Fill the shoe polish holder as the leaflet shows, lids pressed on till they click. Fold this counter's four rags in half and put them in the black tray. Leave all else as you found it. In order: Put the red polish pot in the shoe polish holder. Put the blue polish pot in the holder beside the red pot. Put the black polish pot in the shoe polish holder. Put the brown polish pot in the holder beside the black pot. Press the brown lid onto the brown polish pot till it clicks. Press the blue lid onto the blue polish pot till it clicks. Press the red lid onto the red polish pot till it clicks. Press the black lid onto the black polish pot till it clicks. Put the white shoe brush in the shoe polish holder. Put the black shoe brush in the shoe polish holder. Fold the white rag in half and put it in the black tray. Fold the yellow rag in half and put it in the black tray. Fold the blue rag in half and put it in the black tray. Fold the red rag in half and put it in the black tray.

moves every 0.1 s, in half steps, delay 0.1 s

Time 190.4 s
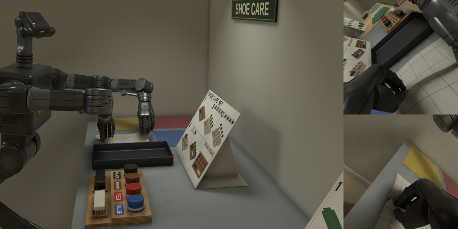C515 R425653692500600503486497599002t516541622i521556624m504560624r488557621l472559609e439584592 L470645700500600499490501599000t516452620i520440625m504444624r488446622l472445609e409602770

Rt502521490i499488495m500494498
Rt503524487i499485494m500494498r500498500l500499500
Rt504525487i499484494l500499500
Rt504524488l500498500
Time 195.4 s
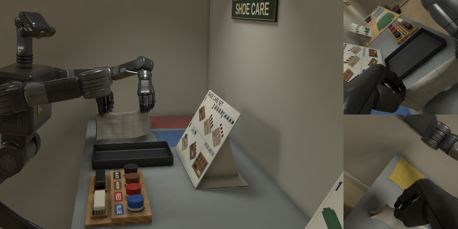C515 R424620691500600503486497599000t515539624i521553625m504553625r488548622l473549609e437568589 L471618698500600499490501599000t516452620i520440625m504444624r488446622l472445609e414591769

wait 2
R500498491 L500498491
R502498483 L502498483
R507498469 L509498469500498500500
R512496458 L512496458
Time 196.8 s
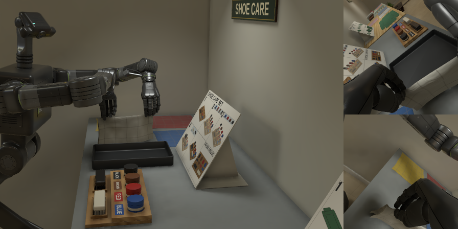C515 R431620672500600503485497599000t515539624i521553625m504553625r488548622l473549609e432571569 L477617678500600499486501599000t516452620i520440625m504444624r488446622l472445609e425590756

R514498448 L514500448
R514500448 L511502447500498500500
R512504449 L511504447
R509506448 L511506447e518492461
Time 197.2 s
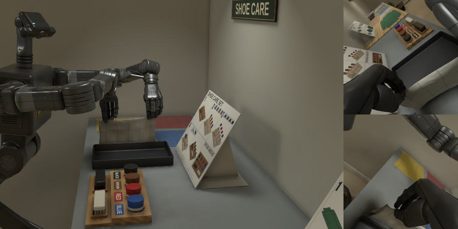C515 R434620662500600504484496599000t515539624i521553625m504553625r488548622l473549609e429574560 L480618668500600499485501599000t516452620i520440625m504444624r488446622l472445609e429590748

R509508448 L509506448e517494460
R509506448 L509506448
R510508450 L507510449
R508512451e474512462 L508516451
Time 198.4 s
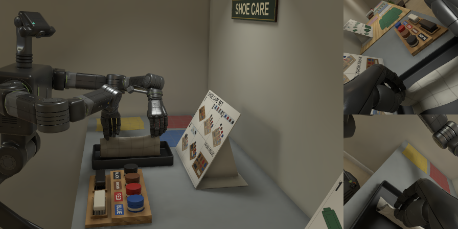C515 R439631634500600504484496599000t515539624i521553625m504553625r488548622l473549609e413583539 L485630640500600499485501599000t516452620i520440625m504444624r488446622l472445609e437593725

R501544477 L500546478
R501546477 L501546479
R503542476 L501544475e501516475
R503540471 L504540473
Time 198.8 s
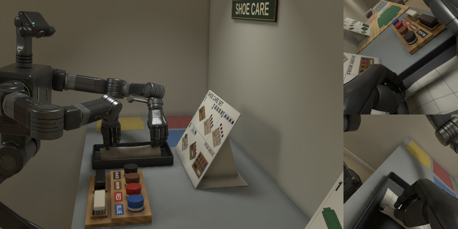C515 R440640628500600503484497599000t515539624i521553625m504553625r488548622l473549609e410587536 L486639635500600499485501599000t516452620i520440625m504444624r488446622l472445609e437598720

R502534470e481510485 L504534469
R503530467e481506485 L504530469
R502522474 L501522475
R500514482 L501516484
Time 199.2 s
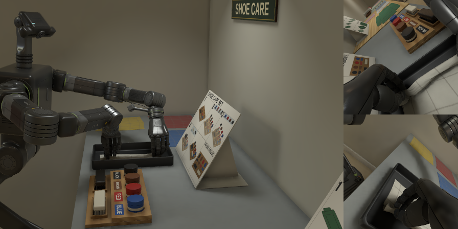C515 R441647622500600504484496599000t515539624i521553625m504553625r488547622l473549609e406590533 L487646629500600499485501599000t516452620i520440625m504444624r488446622l472445609e437601713

R498506492
hold
L498498501
hold
hold
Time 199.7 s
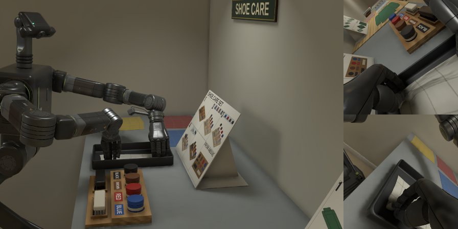C515 R441649619500600503484497599000t515539624i521553625m504553625r488548622l473549609e404590532 L487649627500600499485501599000t516452620i520440625m504444624r488446622l472445609e437602711

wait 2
R498498505 L497496504
hold
R498498505
hold
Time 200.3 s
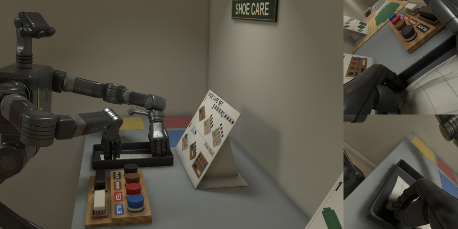C515 R441649620500600503484497599000t515539624i521553625m504553625r488548622l473549609e405590532 L487649627500600499485501599000t516452620i520440625m504444624r488446622l472445609e437602711

hold
hold
R497492506 L499492507
R496484513 L497484513
R494472523 L494470523
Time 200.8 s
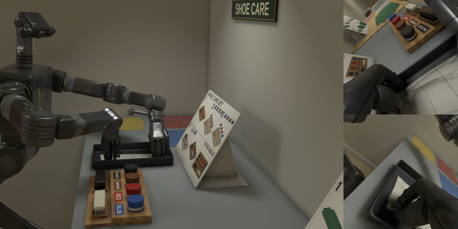C515 R441648621500600503484497599000t515539624i521553625m504553625r488548622l473549609e405590533 L487648628500600499485501599000t516452620i520440625m504444624r488446622l472445609e437601712

R491462531 L491460531
R490456537 L492452536
R492454540 L492452536
R492454540 L492450536
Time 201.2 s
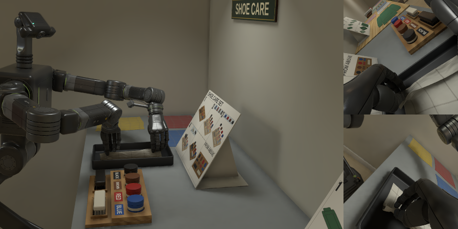C515 R440642626500600503484497599000t515539624i521553625m504553625r488548622l473549609e408588535 L486641633500600499485501599000t516452620i520440625m504444624r488446622l472445609e437599717

R492452540e524474519 L491450539
R491452539 L491450539
R492452540 L491450539
R491452539 L492450538e498472530
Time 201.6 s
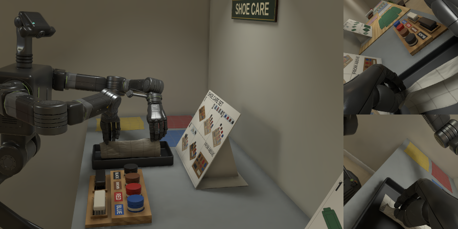C515 R438633634500600503484497599000t515539624i521553625m504553625r488548622l473549609e412584538 L485632640500600499485501599000t516452620i520440625m504444624r488446622l472445609e437595724

R491452539 L492450538
R492450536 L492450536
R492450536 L492448536
R494448537 L493448535
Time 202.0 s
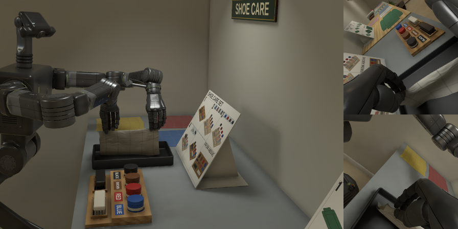C515 R437624641500600503484497599000t515539624i521553625m504553625r488548622l473549609e417580543 L484622647500600499485501599000t516452620i520440625m504444624r488446622l472445609e436590730

R494450537 L493448535
R492454538e520468530 L492454538
R492460540 L494456541
R491472548 L491470548
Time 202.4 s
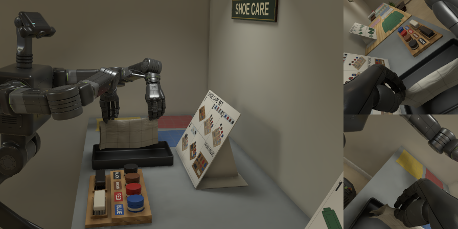C515 R436615648500600503484497599000t515539624i521553625m504553625r488548622l473549609e421574548 L483613654500600499485501599000t516452620i520440625m504444624r488446622l472445609e435586735

R490482555 L490482555
R490492559 L490490559e479496547
R490496559 L490494559
R491504552 L491502552
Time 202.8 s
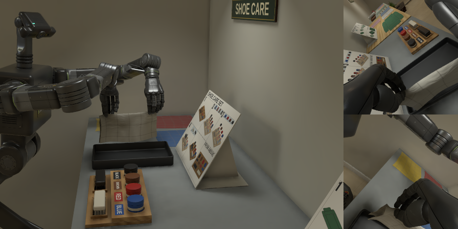C515 R435612658500600503484497599000t515539624i521553625m504553625r488548622l473549609e426571557 L482610664500600499485501599000t516452620i520440625m504444624r488446622l472445609e432585743

R492514540 L491514543
R493530526 L494530528
R497540506e505516506 L496540509
R500534482e494512485 L501534484
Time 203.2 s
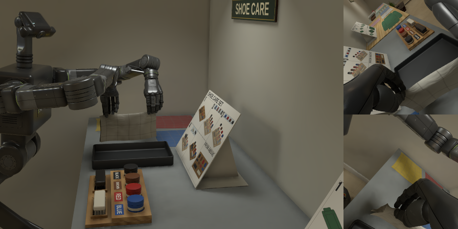C515 R434616666500600503484497599000t515539624i521553625m504553625r488548622l473549609e430571564 L480614672500600499485501599000t516452620i520440625m504444624r488446622l472445609e429587750

R503520462 L503522462
R505508448 L506508445
R505506441 L505506441
R505508441 L505508441
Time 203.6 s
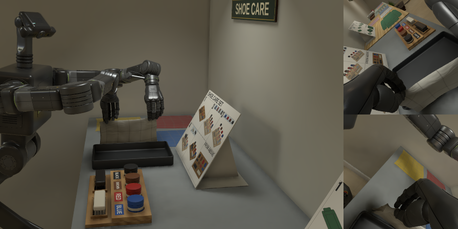C515 R435620659500600503484497599000t515539624i521553625m504553625r488548622l473549609e428573559 L481618665500600499485501599000t516452620i520440625m504444624r488446622l472445609e430590746

R506514443 L506516445
R506522450 L506526450
R507528452 L505532453
R505532453 L506534454e511510465
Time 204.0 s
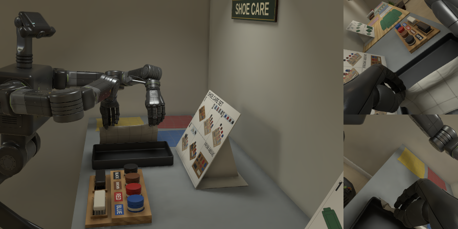C515 R436624648500600504484496599000t515539624i521553625m504553625r488548622l473549609e422577549 L483622654500600499485501599000t516452620i520440625m504444624r488446622l472445609e434591738

R506534454e474516466 L504534455
R503538458 L504538460
R503542462 L504544464
R503546467 L502548470
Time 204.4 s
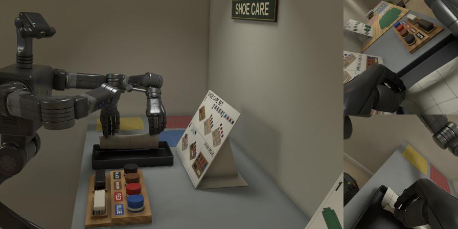C515 R437631639500600504484496599000t515539624i521553625m504553625r488548622l473549609e417581543 L484630646500600499485501599000t516452620i520440625m504444624r488446622l472445609e436593731

R502548470 L503550471
R503548471 L502548470
R504546469 L504546469
R504542464 L502542465
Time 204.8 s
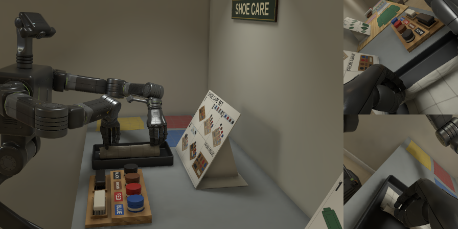C515 R438641633500600504484496599000t515539624i521553625m504553625r488548622l473549609e413586539 L485640639500600499485501599000t516452620i520440625m504444624r488446622l472445609e436598725

R504538460 L503540462
R505526457e474506480 L505528457
R504518455e475498482 L504518455
R504508464e477498482 L503508462
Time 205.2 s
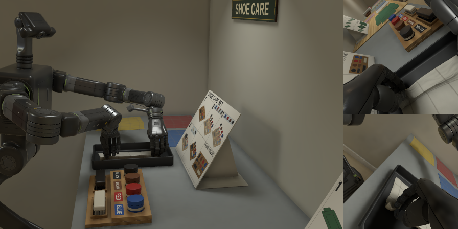C515 R439648624500600504484496599000t515539624i521553625m504553625r488548622l473549609e408590535 L486647631500600499485501599000t516452620i520440625m504444624r488446622l472445609e436602717

R502504474 L501506477
R501500488 L502500490
hold
hold
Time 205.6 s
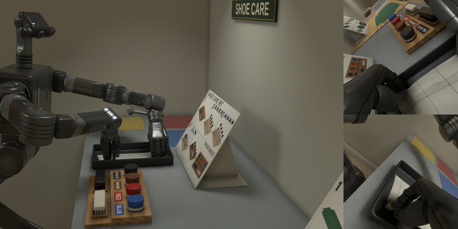C515 R440649619500600504484496599000t515539624i521553625m504553625r488548622l473549609e404590532 L487648627500600499485501599000t516452620i520440625m504444624r488446622l472445609e437602711

hold
Rt500501500i500499500m500501501r500501500l499501500 Lt503480490i500518493m500506498r500499500l500499500
R498496501t500496500i500505500m500506501r499507500l500506500 Lt501496497i500509496m500499499r500494500l500494500
Rt500490500i500511500m500511500r500515500l498515501 Lt500514503i500498499m500492500r500492500l500491500
Rt500489500i500512500m500512500r500517500l500516500 Lt499521504i500494500m500490501r500492499l500488500
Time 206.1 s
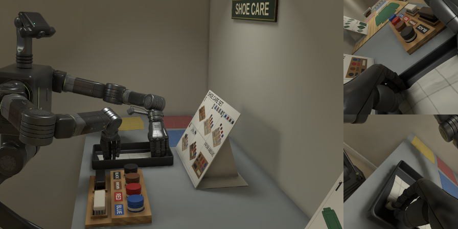C515 R440649619500600503484497599004t515537624i521555625m504557625r487551622l472553609e404590532 L487648627500600499485501599000t516453620i521440625m504443624r488443622l472442609e437602711

Rl500510500 Lt499522505i500492501m500490502r500492500l501493500
Rr500506500l501506499 Lt499511502i500495501m500492502r500494500l500495500
Lt500503500m500494501
R499496503l501503500 L497496499m500495501
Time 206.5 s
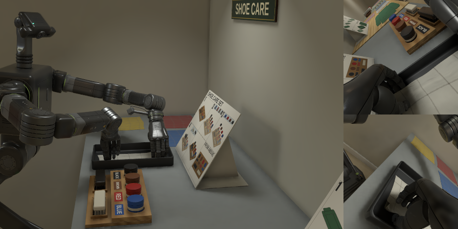C515 R440649620500600503484497599023t515528624i521566625m504567625r487566622l472567609e404589532 L487648627500600499485501599026t515474625i521433626m504434625r488434621l473432610e437602711

R497490504 L498490501
R497482504 L498480501
R496464502 L496464502m499500500
R499450503t500498500i500503500m500502500r500503500l500502500 L497448504t500504500i500497500m500499499r500496500l500496500e506468503
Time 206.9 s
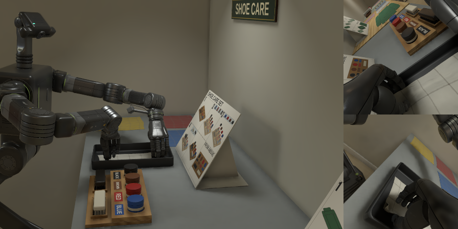C515 R440647620500600503484497599024t515527624i521566625m504567625r487567622l473569610e404589532 L487646627500600499485501599027t515473624i521433626m504430626r488433621l472431610e437601711

R500442509t500492500i500508500m500508500r500508500l500508500 L501440511t500509500i500491500m500494499r500491500l500491500
R503444519t500490500i500510500m500509500r500510500l500509500 L502444521t500509501i500491500r500491500l500491500
R506452533 L505452536t500506500
R508456546 L510456545
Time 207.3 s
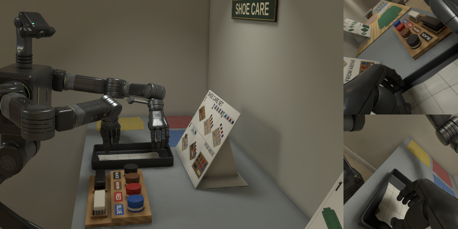C515 R441636622500600503484497599040t515519624i521574626m504575625r487575622l473577610e405586532 L487636629500600499485501599042t515481625i521425626m504425625r488425621l472422610e438596713

R509460552 L510460549
R509464547e533478530 L509464547
R506472537 L506470537
R504480525 L503480523
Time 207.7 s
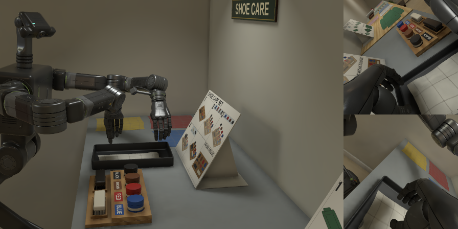C515 R443629631500600503484497599044t515517624i521576626m504576625r487577622l473578610e412583538 L490629638500600499485501599044t515482624i521424626m504424625r488423621l472422610e438593719

L499490512
hold
R498498501
hold
